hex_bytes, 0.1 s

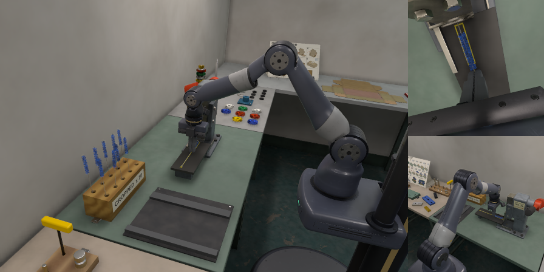R -9 602 1045, 0 100 1, 96 0 -29, 1. Base. Camera 660, 3 46 89, 100 -6 0

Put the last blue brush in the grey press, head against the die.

8258017FE800800800FFF800800800
